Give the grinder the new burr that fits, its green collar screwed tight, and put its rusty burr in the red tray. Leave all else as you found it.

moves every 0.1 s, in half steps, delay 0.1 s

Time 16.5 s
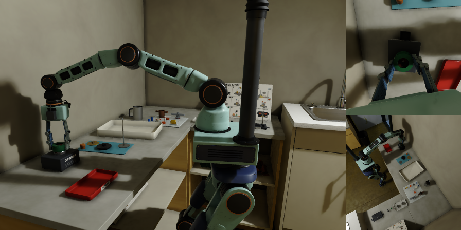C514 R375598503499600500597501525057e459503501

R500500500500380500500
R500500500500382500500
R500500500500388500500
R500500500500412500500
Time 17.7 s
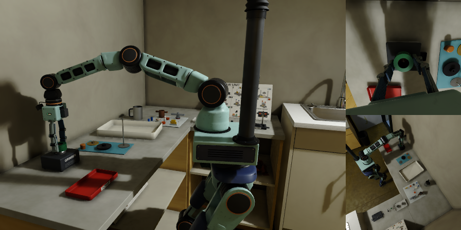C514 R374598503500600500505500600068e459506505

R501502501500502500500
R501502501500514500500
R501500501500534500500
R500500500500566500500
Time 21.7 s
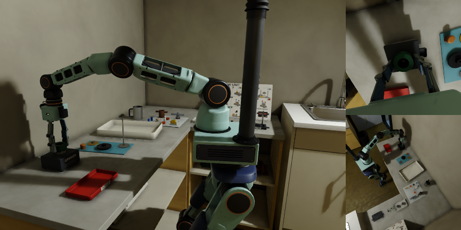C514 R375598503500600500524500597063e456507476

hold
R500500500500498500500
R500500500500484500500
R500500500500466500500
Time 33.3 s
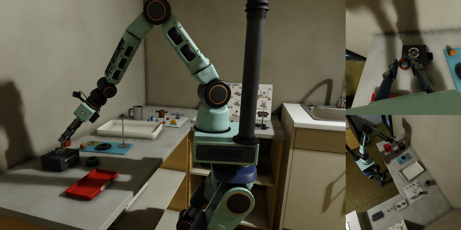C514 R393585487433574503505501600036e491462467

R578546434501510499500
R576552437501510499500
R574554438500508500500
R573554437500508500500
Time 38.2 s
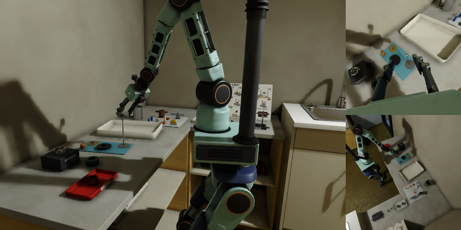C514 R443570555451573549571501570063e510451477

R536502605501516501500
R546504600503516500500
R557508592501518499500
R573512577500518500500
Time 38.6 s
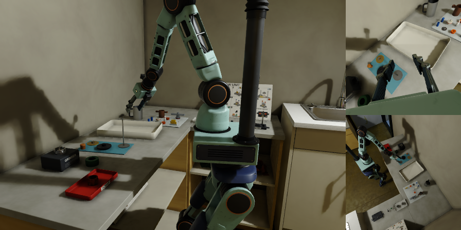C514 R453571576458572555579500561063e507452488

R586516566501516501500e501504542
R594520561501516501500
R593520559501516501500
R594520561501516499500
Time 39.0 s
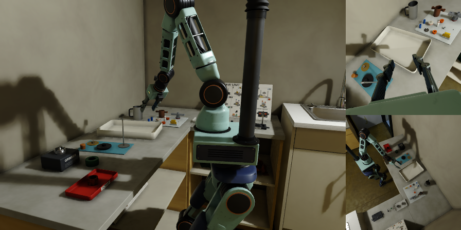C514 R472575590464571560586501551063e507454498

R594522561501518499500
R594522561500518500500
R591520561500516500500
R587520568501516499500
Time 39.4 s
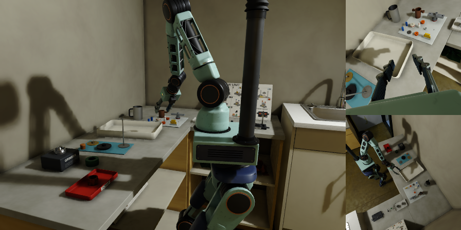C514 R492580603471572564591501541063e505457509

R579522577503518500500
R568524583503518500500
R567526587500516500500
R562524588500516500500
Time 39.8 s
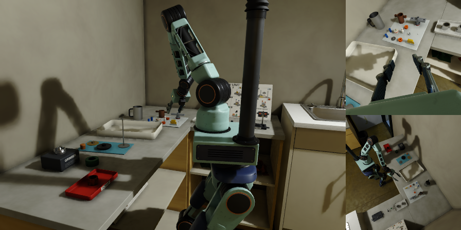C514 R508585621479571567596501529063e503466524

R562524588503516500500
R562524588503516500500
R564524590501516499500e519544564
R564522590501518499500e526544563
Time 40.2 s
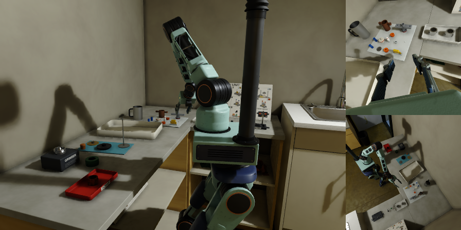C514 R522591640487571569598500518063e505475539

R564524590503518500500
R561524590503516500500
R562524591501516499500
R562522591501516499500
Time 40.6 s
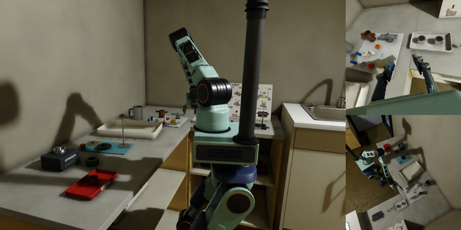C514 R536596659496570571600500506063e513486552

R558522590503516500500
R551522589501516501500
R547520585500514500500
R535510565503510500500
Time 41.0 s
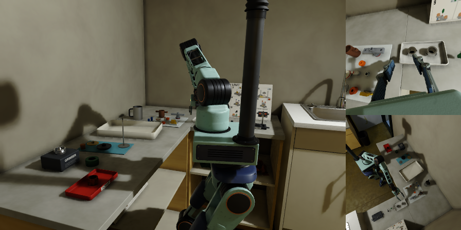C514 R548602678504571571600500494063e529496563

R521502542503506500500
R504498523
R502496513501502499500e492510503
Re487506502
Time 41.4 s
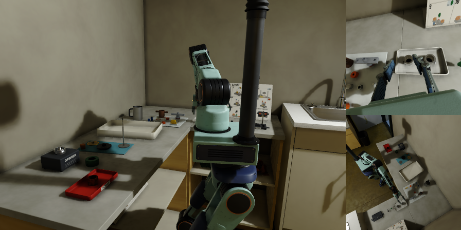C514 R552602684506570571600500491063e533500565

R497498503
hold
hold
hold
R513504512
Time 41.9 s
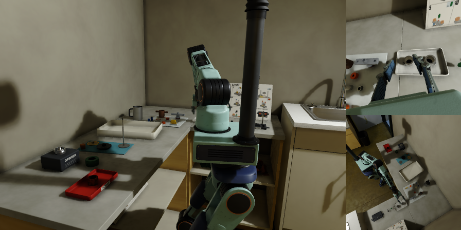C514 R551602684507570571600500491063e533500565

R525512526
R523530525
R515540516
R509540508
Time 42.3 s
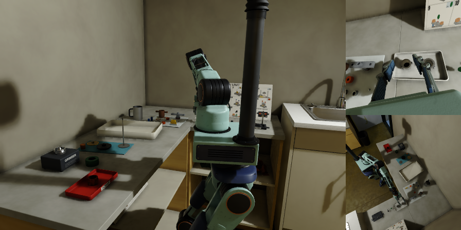C514 R555607688507570571600500491063e533509568

R502530504
R499516501
hold
hold
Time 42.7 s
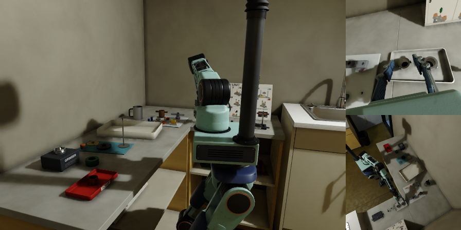C514 R556612689507570571600500491063e535512569

R500500500500500500460
hold
hold
hold
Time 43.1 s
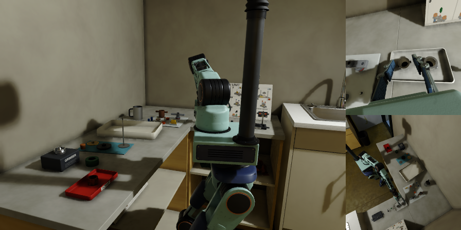C514 R556612689507570571600500491049e535512569

hold
hold
hold
R500494500
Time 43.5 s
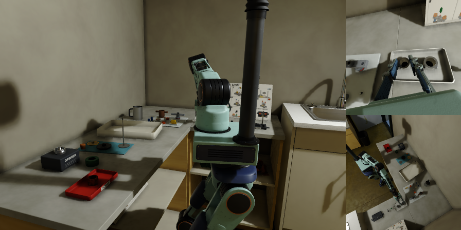C514 R556612689507570571600500491037e535512569

R500484500
R500470500
R500464500
R500468500
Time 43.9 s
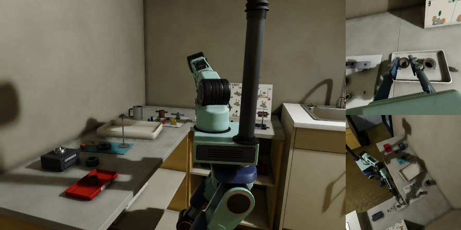C514 R556607689507570571600500491037e532509568

R500478500
R500490500
R500496500
hold
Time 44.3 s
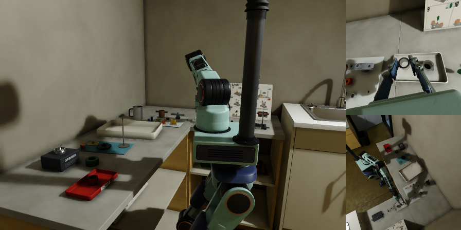C514 R556604689507570571600500491037e531508568

hold
R490494488501498501500
R477486475501494501500
R462476456500492500500e506442479
R450474442497488500500e469440468
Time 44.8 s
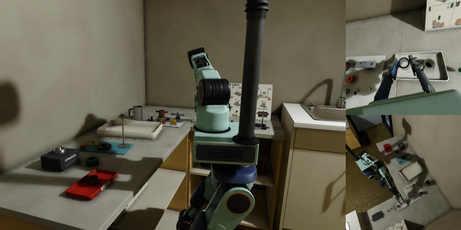C514 R553602685505569572600500493037e534499565

R437474433497486500500e439444462
R428476425500486500500e428448457
R421478423500486500500e425454454
R415482426499484499500e431460454
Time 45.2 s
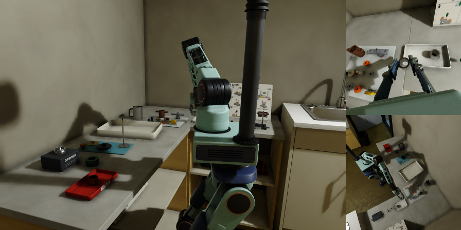C514 R539596671497569572600501503037e519488556

R414488428499484499500e440464452
R413490426500484500500
R410488427500484500500
R410486427500484500500
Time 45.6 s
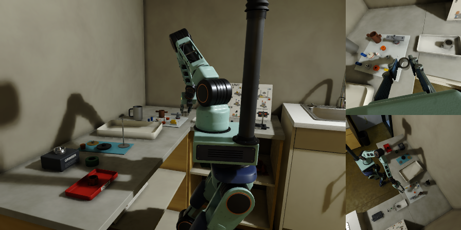C514 R520593655489569572599500515037e506481545

R413488429499484501500
R414488428499484501500
R411488428500484500500
R411488428499484499500
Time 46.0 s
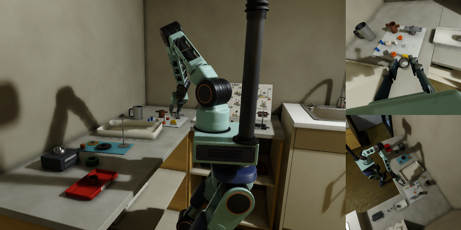C514 R501591639481569570596501526037e497476533

R413488429499484499500
R413488432500484500500
R410490432500484500500
R407490435499484501500e486482451
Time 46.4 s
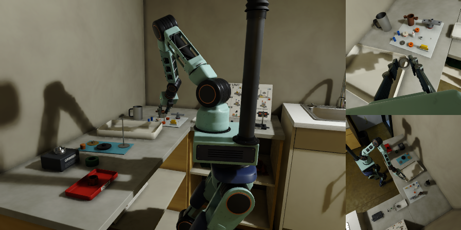C514 R482588624473569567593500537037e491471521

R406490437499484501500e489484454
R405488438500484500500e486488454
R402490438500484500500e484490452
R406490439500484500500e487494455
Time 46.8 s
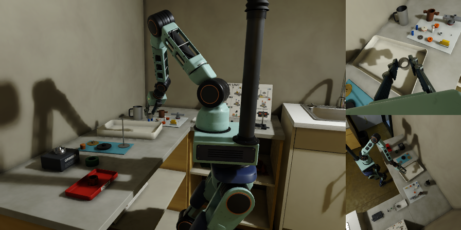C514 R461586611466570563588500548037e488468510

R407488438500484500500e489494457
R407488438500484500500e489496459
R414492434500484503500e489496457
R422494422500484503500e490496452
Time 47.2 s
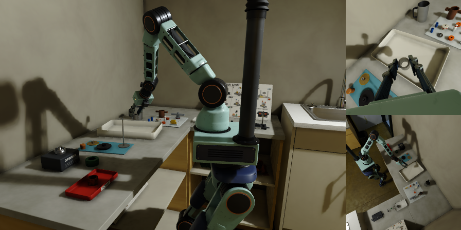C514 R443584599460570559583500556037e486468503

R435496412500484500500e493494446
R440498406500484500500e494494442
R446500403500484500500e497496439
R446500400500484500500e499498439
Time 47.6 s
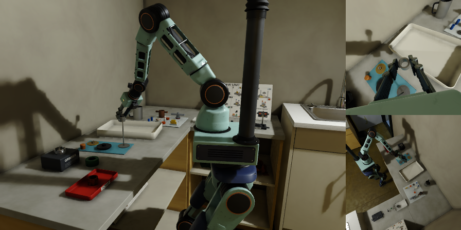C514 R426583578452569553574500567037e483467488

R447498401500484500500e501498441
R447500401500484500500e502500442
R447500401500486500500e502502445
R446500400500486500500
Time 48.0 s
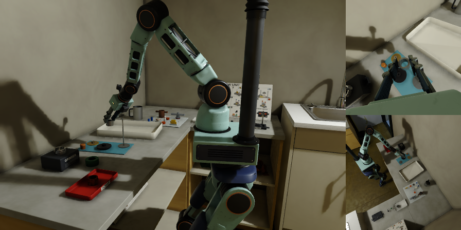C514 R415583556446569548566500575037e484467475

R444500401499484501500
R446500400499482501500
R447500401500484500500
R446498400500484500500
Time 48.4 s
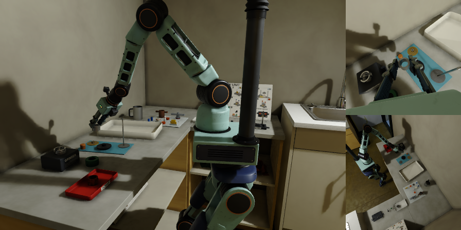C514 R403583535441569541557500582037e485468463

R447500401500484500500
R451502400500484500500
R461510398500484500500
R471514399499484501500
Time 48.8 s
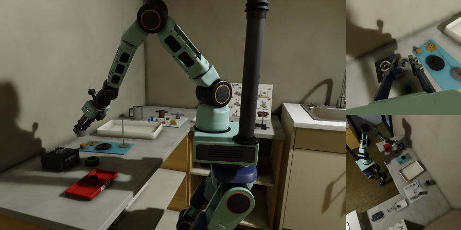C514 R392583513437569534547500588037e486471453

R483514418499488501500
R491510445500492500500
R496506469
R498504487500498500500
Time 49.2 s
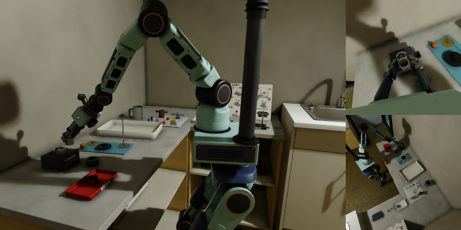C514 R388586497434569529540500591037e487474446

hold
R500500500
hold
hold
hold
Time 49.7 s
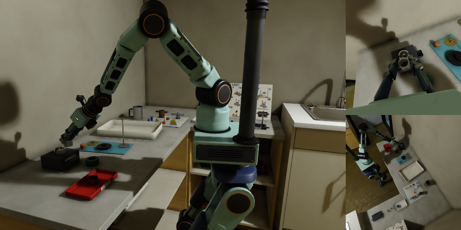C514 R388587496434569529540500592037e486474446

R487500505498500496500
R472504512497502494500
R453508519494502489500
R441510522494502486500
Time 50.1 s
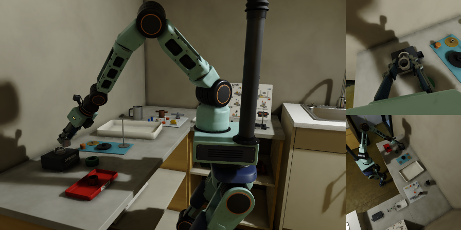C514 R383588499438573528541500591037e482474453

R448510523494502489500
R465514517496500493500
R482518508
R494520500500500503500
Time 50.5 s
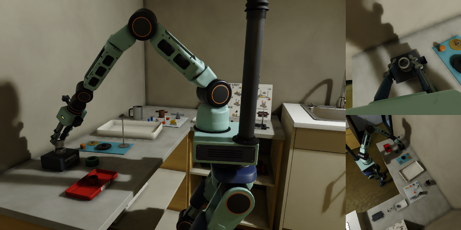C514 R374590502443578527542500591037e476476464

R503520497503500508500
R506516497506500511500
R504520496505500513500
R503516497505500513500
